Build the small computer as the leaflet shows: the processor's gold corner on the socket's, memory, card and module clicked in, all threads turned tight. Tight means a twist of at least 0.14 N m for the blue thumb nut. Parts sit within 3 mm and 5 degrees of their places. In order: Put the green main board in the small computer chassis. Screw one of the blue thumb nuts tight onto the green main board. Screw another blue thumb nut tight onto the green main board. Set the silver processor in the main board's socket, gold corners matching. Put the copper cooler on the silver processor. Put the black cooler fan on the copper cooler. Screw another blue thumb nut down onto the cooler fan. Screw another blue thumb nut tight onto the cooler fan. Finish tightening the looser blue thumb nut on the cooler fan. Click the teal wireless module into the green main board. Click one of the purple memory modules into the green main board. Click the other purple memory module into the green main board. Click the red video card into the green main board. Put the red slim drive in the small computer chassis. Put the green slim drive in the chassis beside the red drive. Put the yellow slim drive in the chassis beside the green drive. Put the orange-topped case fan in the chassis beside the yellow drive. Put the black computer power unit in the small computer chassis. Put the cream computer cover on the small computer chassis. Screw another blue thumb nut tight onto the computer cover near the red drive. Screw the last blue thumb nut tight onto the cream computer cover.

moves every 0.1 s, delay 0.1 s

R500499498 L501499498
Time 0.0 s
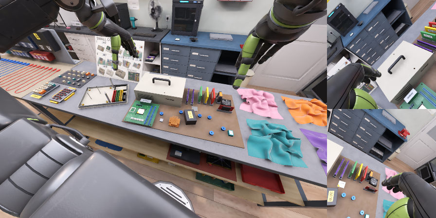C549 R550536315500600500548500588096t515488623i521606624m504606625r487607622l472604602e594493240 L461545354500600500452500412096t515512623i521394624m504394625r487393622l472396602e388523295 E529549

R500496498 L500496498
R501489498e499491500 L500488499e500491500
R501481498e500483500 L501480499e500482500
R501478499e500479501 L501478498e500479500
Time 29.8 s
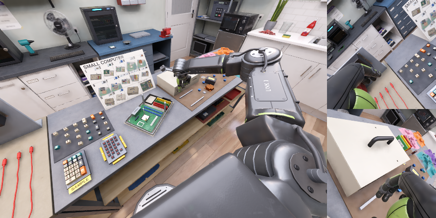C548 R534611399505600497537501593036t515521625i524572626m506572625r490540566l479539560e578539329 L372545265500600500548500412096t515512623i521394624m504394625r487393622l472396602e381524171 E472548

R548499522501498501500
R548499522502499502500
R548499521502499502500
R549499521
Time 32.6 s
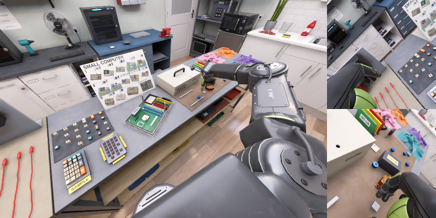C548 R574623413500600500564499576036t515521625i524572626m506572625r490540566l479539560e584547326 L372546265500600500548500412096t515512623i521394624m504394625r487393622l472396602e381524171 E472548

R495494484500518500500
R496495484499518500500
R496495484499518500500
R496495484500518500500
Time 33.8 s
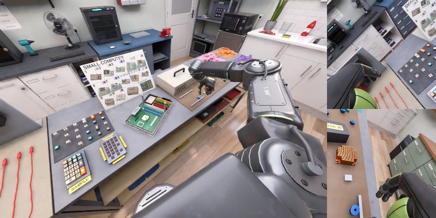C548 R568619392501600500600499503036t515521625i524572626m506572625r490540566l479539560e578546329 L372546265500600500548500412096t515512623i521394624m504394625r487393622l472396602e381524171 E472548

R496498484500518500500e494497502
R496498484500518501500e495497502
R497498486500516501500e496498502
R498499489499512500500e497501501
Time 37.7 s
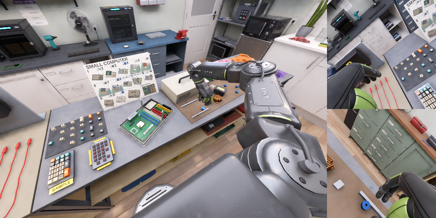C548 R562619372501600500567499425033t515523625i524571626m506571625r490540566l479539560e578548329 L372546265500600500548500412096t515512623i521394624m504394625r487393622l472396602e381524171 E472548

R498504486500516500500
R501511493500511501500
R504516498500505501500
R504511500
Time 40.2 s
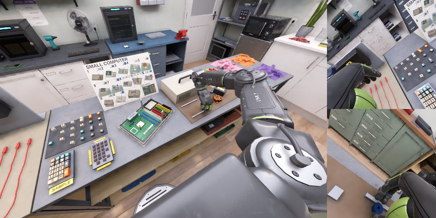C548 R568633371501600500553499415021t516529624i524566625m506566625r490540563l479539557e576555330 L372546265500600500548500412096t515512623i521394624m504394625r487393622l472396602e381524171 E472548

Rt499510497i500495499m500495499r500500497l500500498
Rt500511497i499495499r500500497l500500498
Rt500512496i499494498m500494498r500501497l500501498
Rt500513496m500493498l500501498
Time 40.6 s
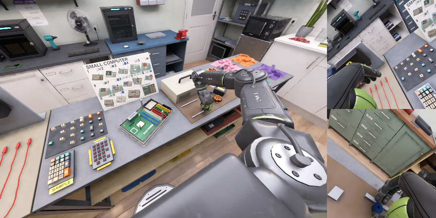C548 R568633372501600500553499415019t517530624i524563625m506566625r490540559l479539554e576555330 L372546265500600500548500412096t515512623i521394624m504394625r487393622l472396602e381524172 E472548

Rr500501498
Ri499493498r500501498l500501498
Rt499513496r500501499
Rr500501499l500501499
Rr500502499
hold
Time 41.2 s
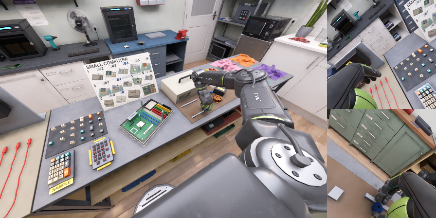C548 R568633372501600500553499415019t517531624i523563625m506566625r490543556l478542551e576555330 L372546265500600500548500412096t515512623i521394624m504394625r487393622l472396602e381524172 E472548

hold
Rr499500500
hold
hold
hold
Rt498513496
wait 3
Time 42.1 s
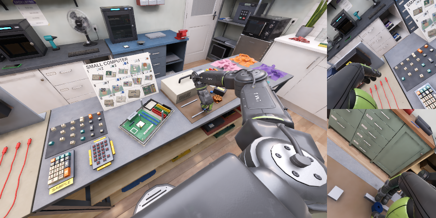C548 R568633372501600500553499415019t517531624i523563625m506566625r490543556l478542551e576555330 L372546265500600500548500412096t515512623i521394624m504394625r487393622l472396602e381524172 E472548

hold
hold
hold
Rm500493497
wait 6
R500502499500500501500
hold
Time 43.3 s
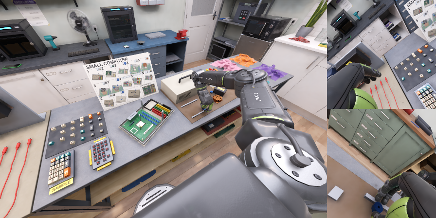C548 R568633372501600499552499415019t516531624i523563625m506566625r490543556l478542551e576555330 L372546265500600500548500412096t515512623i521394624m504394625r487393622l472396602e381524172 E472548

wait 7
Rt500512496
hold
hold
Rt499512497
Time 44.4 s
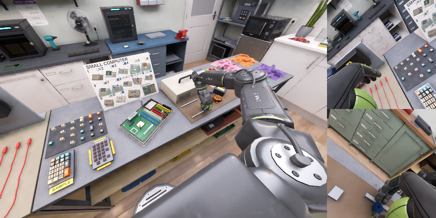C548 R568633372501600499552499415019t517531623i523563625m506566625r490543556l478542551e576555330 L372546265500600500548500412096t515512623i521394624m504394625r487393622l472396602e381524172 E472548

hold
hold
hold
hold
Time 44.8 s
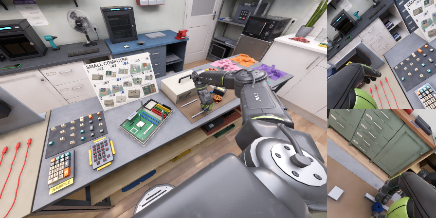C548 R568633372501600499552499415019t517531624i523563625m506566625r490543556l478542551e576555330 L372546265500600500548500412096t515512623i521394624m504394625r487393622l472396602e381524172 E472548

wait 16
R500498499
R500493498m500492497
R499486498
R498482497500498500500m500497500
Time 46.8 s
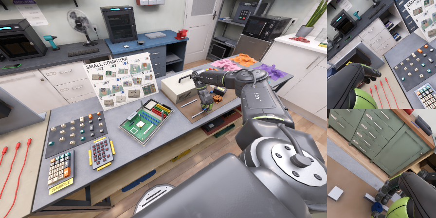C548 R567631371500600500553499415009t516535623i523558623m506561623r490543556l478542551e578554329 L372546265500600500548500412096t515512623i521394624m504394625r487393622l472396602e381524171 E472548

R491483494500492500500t500504499
R484486491500486500500t500502500i500499501m500499501
R480488490500483500500t499493503i501503502m500500502r501497510l501497509e501489500
R479489490500482500500t499495503i501501502m500499502
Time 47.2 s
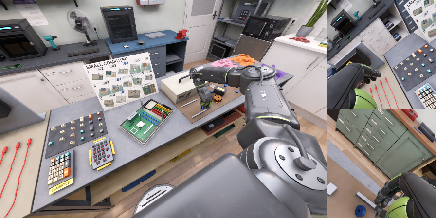C548 R562624369500600500565500424000t516542621i523556624m506558623r490543556l478541551e579550329 L372546265500600500548500412096t515512623i521394624m504394625r487393622l472396602e381524171 E472548

R478489490500482500500t499497503i501499502m500498502r500499508
R479490489500482500500t500501501i500497500m500496500
R478491489500482500500t500504501i500495500m500495500
R479493489500482500500t500505500i500494500m500494500
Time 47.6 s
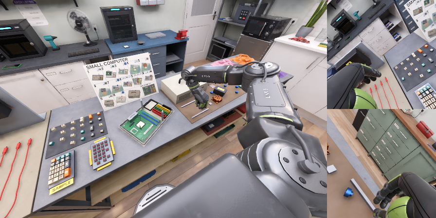C548 R553621365500600500584500445003t515538624i523556625m506556625r490540566l479539560e579547329 L372546265500600500548500412096t515512623i521394624m504394625r487393622l472396602e381525171 E472548

R479493490500482500500t500505500
R479494490500482500500t501507498i499496499m500496499l500501499
R479495490500482500500t501512496i498494497m500494497r500500497l500500498
R480496490500483500500t501510496i499495498l501500497
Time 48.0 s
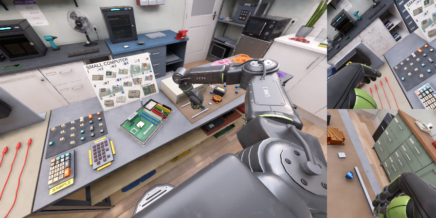C548 R543618361500600500595500470000t515542624i523551626m506551626r490540566l479539559e576545330 L372546265500600500548500412096t515512623i521394624m504394625r487393622l472396602e381525171 E472548

R484496492499486500500t500504499i500498499m500497499r500500497l501500497
R489497494500491500500m499498499r500500497
R495498496500495500500l500501498
Rr500501498
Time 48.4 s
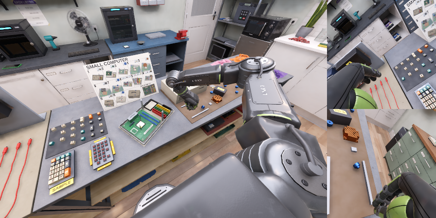C548 R536617358501600500599499488000t515543624i524551625m506551626r490540562l479539556e574545331 L372546265500600500548500412096t515512623i521394624m504394625r487393622l472396602e381525171 E472548

hold
R501500500
hold
R502499500500499500500m500498499
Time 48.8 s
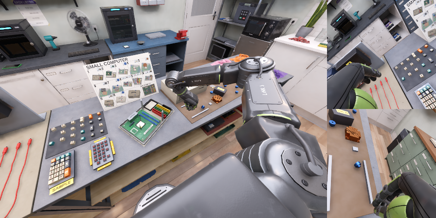C548 R536617358501600500599499489000t515543624i524551625m506551626r490541561l479540555e574545331 L372546265500600500548500412096t515512623i521394624m504394625r487393622l472396602e381525171 E472548

R507499502500494500500t500497500i500504501m500504500r500500501l500500501
R513500504500489501500t500486500i501513501m500510499r500500502l500499502
R518501506500486501500t500479500i501518500m500522502l500499504e516495492
R520501507500484500500i499514500m500516500r500500502
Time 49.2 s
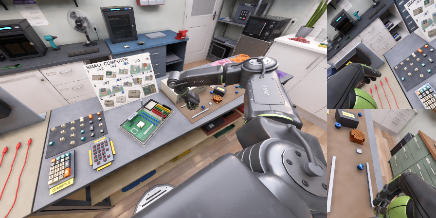C548 R540617359500600500600500501008t515535625i524559626m506558625r490541562l478539556e579544329 L373546265500600500548500412096t515512623i521394624m504394625r487393622l472396602e381525171 E472548

R520500507500483500500i499510499m500510500r500500502
R521501507500482500500m500503499r500500502
R521501508500482500500r500500502
R520501508501483500500
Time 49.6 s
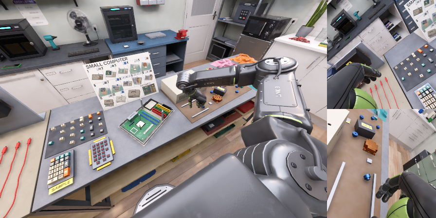C548 R549617363500600499596500527035t515522624i524572625m506572625r490541564l478539559e589543323 L372545265500600500548500412096t515512623i521394624m504394625r487393622l472396602e381524171 E472548

R520501507501483500500r500499501
R520501507500483500500
R520500507500483500500
R520501507501482500500
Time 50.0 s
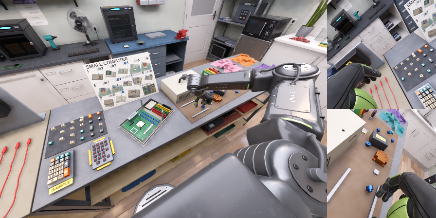C548 R557618367500600499586501552036t515521624i524572625m506572625r490540566l478539559e599545315 L372545265500600500548500412096t515512623i521394624m504394625r487393622l472396602e381524172 E472548

R520501507501482500500
R520500507500483500500
R520500507500483500500
R520501507501483500500
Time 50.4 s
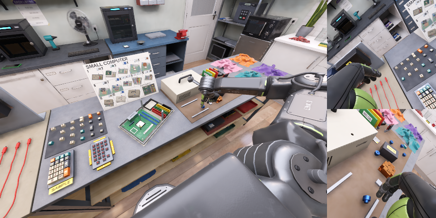C548 R566619370500600499569501573036t515521624i524572625m506572625r490540566l478539559e607548306 L372545265500600500548500412096t515512623i521394624m504394625r487393622l472396602e381524172 E472548

R519503507501483500500
R516505507500485500500
R507512506500491500500
R498516504500496500500
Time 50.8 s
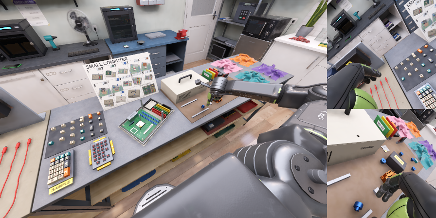C548 R573621374500600499550501587036t515521624i524572625m506572625r490540566l478539559e611550300 L372545265500600500548500412096t515512623i521394624m504394625r487393622l472396602e380524172 E472548

R496510502
hold
hold
hold
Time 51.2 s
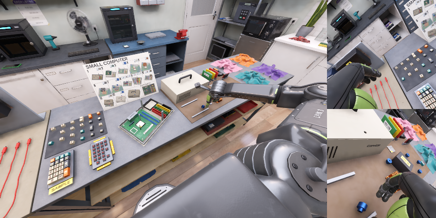C548 R573625374500600499548501588036t515521624i524572625m506573625r490540566l478539559e611550301 L372545265500600500548500412096t515512623i521394624m504394625r487393622l472396602e381524171 E472548

R492508503501500500500
R484516508
R487517506501500500500
R495513502
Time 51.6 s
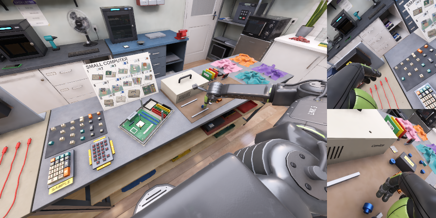C548 R568630377500600500547500588036t515521624i524572625m506573625r490540566l478539559e606549307 L372545265500600500548500412096t515512623i521394624m504394625r487393622l472396602e380524172 E472548

R499507499
hold
hold
hold
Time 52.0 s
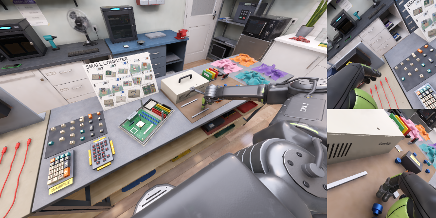C548 R568633377500600500548500588036t515521624i524572625m506572625r490540566l478539559e606550308 L372545265500600500548500412096t515512623i521394624m504394625r487393622l472396602e381524172 E472548

L496510494500495500500
L491520488500491500500
L487528483500488500500
L485532480500485500500
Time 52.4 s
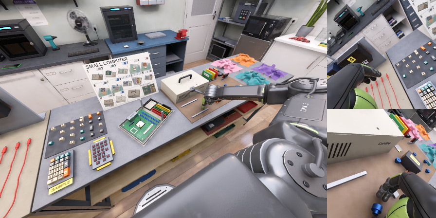C548 R568633377500600500548500588036t515521624i524572625m506572625r490540566l478539559e605550308 L370551262500600500556500417096t515512623i521394624m504394625r487393622l472396602e378536170 E472548

L486533481500485500500
L486533482499485501500
L486534481499484500500e506557509
Re501502499 L486533480499484500500e512538495
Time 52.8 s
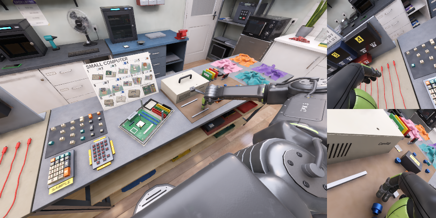C548 R568633377500600500548500588036t515521624i524572625m506572625r490540566l478539559e606549308 L363567254500600501574501432096t515512623i521394624m504394625r487393622l472396602e377567176 E472548

L486533479499485500500e515527486
L488531480499486501500e515518483
L490524484499488501500e512510484
L492516490499492500500e507506491
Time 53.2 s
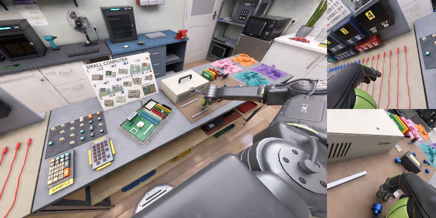C548 R568633377500600500548500588036t515521624i524572625m506572625r490540566l478539559e606550308 L357581246500600501587500451096t515512623i521394624m504394625r487393622l472396602e383577170 E472548

L496507495e503503496
L499502498
hold
hold
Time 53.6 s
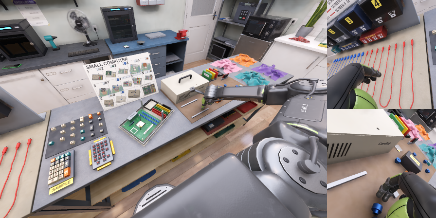C548 R568633377500600500548500588036t515521624i524572625m506572625r490540566l478539559e606550308 L356584244500600500589500455096t515512623i521394624m504394625r487393622l472396602e384578169 E472548

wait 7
R500497499
R500485499
R498473498500499501500
R489472492498494504500 L501499498
